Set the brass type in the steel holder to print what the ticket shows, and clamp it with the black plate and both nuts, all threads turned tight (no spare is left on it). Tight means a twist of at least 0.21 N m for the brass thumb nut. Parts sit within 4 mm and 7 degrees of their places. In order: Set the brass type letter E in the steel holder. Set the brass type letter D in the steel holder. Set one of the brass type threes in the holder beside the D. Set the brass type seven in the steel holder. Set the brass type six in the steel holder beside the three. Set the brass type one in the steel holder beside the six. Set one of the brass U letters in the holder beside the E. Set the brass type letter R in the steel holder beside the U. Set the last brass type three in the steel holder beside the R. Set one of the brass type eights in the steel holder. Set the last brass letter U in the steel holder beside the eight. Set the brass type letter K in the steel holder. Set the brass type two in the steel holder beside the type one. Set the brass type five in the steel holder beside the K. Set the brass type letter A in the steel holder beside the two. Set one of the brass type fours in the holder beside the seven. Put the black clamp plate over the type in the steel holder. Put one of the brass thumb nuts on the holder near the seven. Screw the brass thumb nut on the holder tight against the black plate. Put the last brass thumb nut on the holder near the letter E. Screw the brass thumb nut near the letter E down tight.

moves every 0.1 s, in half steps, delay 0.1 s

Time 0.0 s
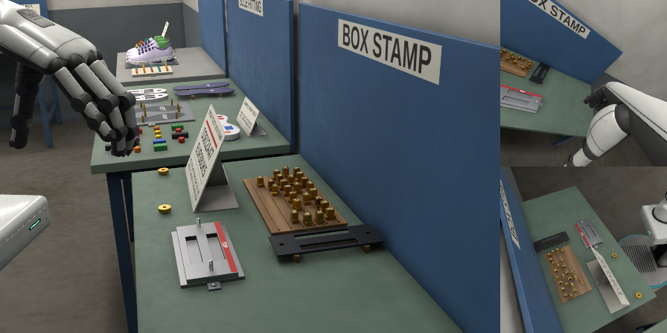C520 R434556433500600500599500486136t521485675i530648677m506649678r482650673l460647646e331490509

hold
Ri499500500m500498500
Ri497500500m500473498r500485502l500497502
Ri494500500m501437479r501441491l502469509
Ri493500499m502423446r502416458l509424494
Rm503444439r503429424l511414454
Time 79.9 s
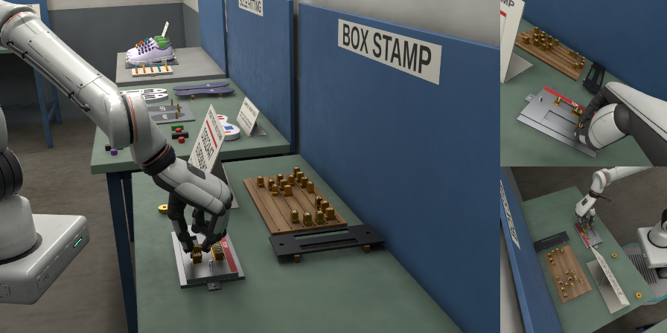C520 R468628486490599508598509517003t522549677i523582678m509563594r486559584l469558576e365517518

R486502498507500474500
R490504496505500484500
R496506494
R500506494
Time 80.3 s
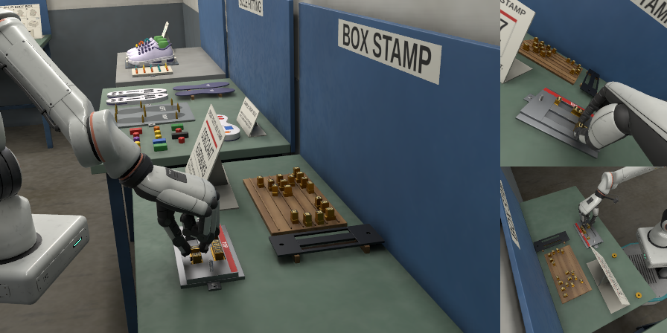C520 R466629485505599511598493518003t522549677i523582678m509563594r486559584l469558576e360516520

R500506496
R500504498
hold
hold
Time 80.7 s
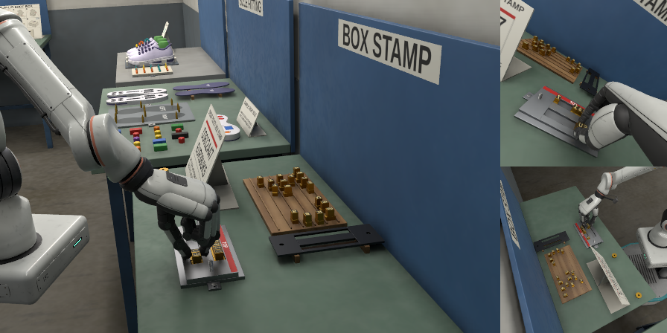C520 R467630484504599511598494518003t523549677i523582678m509563594r486559584l469558576e361517519

R498502500
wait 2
Rt499504499i500496499
R500504500t500501500i500499500
R500502500t500499500i500501500
R498500500t500499500i500501500
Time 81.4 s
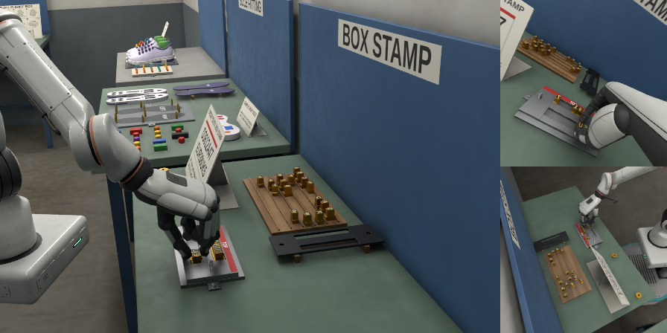C520 R467630484504599511598494517003t523549677i522583679m509563594r486559584l469558576e361517519

R498492500t500498500i500502500
R500482502t500497500i500502500
R508470506t500496500i499504500
R518464515t500499500i500503500m500500503r500499502l500499502
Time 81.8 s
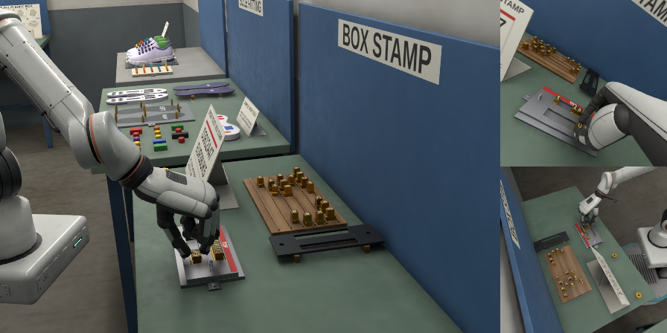C520 R467628484504599511598494517006t523547677i523584679m509563594r486559584l469558576e360516520

R539472529498500500500t499501500i499501500m500498505r500500504l500500504
R559482544m500499507r500501505
R572492552496500498500m500499507r500501505l500500504
R580496557m500499504r500500503
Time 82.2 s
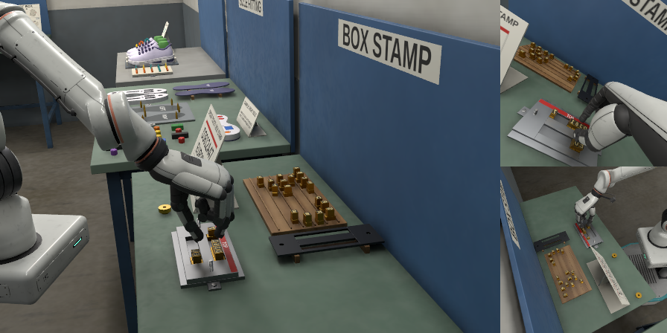C520 R477622492504599510598494518007t522546677i522587679m509562600r486559588l469558580e363517520

R584496561498498498500m499500503r500500502l501500502
R584496563496498498500m499501502r500499502l501500502
R584496563l501499501
R582494563496500496500m500500501l501499501
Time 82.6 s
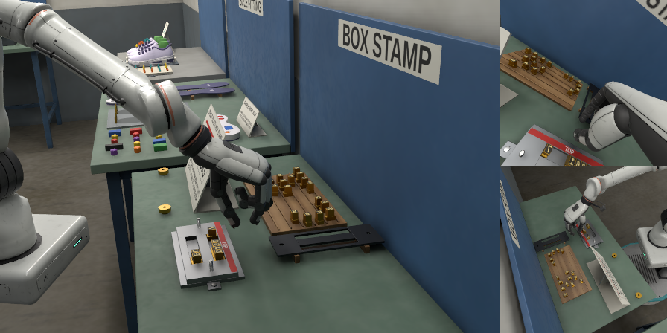C520 R495622505504600507598495519006t522546677i522586679m509562605r486559592l469557583e373519520

R582494561r500499501l501499501
R584494563498498496500r500499501
R582498561496498496500r500499501
R582500559r500499501
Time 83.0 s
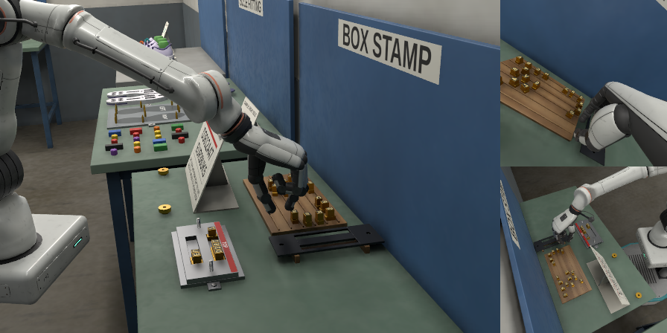C520 R513621518504600504598495520006t522546677i522586679m509562605r486558593l470556584e386523521

R578502556498500496500l500500501
R570504552498500496500
R553504540498500496500
R533502525
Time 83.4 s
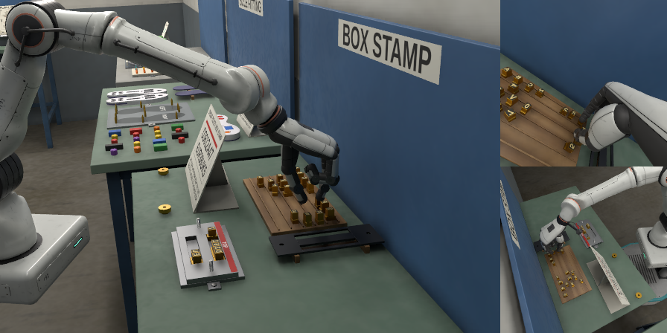C520 R528622528504600502598495520006t522546677i522586679m509562605r486557594l470556585e396528523

R516500510
hold
hold
hold
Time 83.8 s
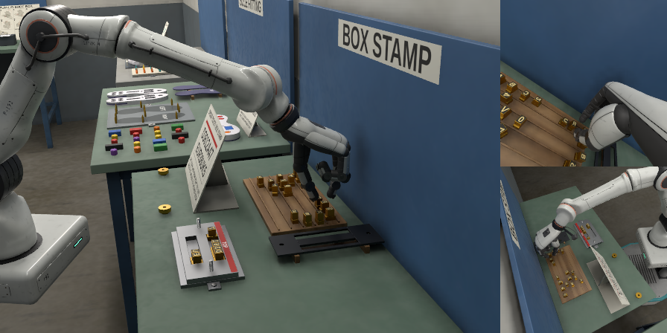C520 R533623532505600502598495520006t522546677i522586679m509562605r486557594l469556585e400530524

hold
hold
R498496498
R496496496
hold
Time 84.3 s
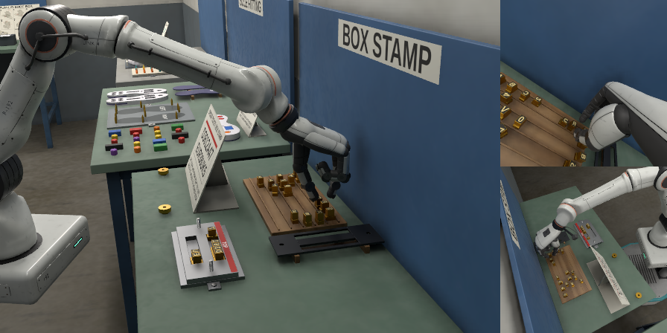C520 R533622532506600502598494520006t522546677i522586679m509562605r486557594l469556585e399530524

hold
hold
R504504508500498500500t500498500i500502500
R507510516
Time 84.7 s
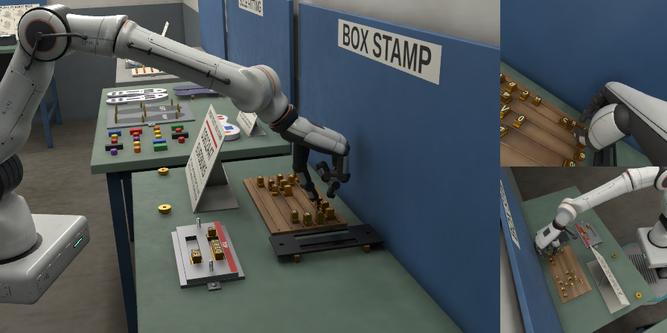C520 R533622532506600502598494520006t522546677i522586679m509562605r486557594l469556585e399530524

R505520516
R502524510
R500522504
R500514500
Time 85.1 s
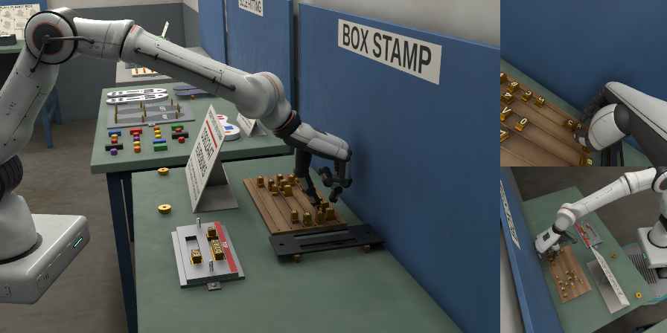C520 R534628535505600502598494521009t521545677i522587679m509562605r486557594l469556585e402532525

R498506500
hold
hold
Rt500504500i500495500
Rt500506500i501493500
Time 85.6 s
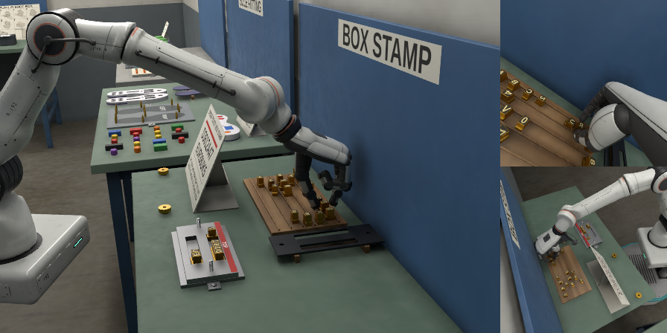C520 R534629535506600502598494521009t521545677i522587679m509562605r486557594l469556585e402532525

Rt500506500i501493500
Rt500506500i501495500
Rt500504498i500495498m500500499r500500499l501500499
Rt501505498i501493497m500500496r500500496l501500496
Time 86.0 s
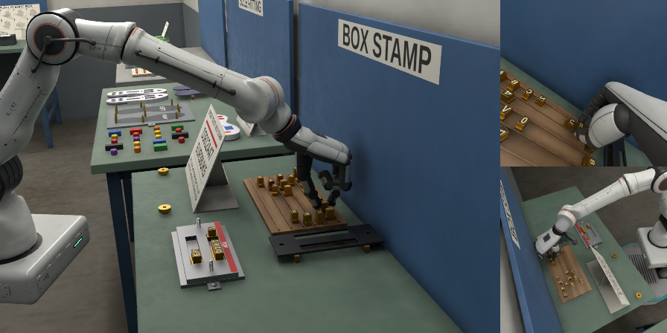C520 R534629535506600502598494521002t522549677i523583680m509562605r486557594l469556585e402532525

Rm500500495
R498488500m500500495r500500496l501500496
R498478498m500500495r500500496l501501496
R492464494498500500500
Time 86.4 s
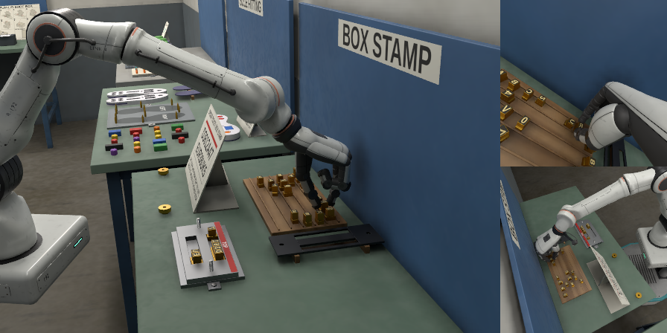C520 R534628535506600502598494521002t522548677i523581678m509562600r486557589l470556580e402532525

R482458487i500495499m500500496r500501497l500501497
R461464475500500504500
R439480462500500506500m500500497r500502498l500501498
R426490450498500508500
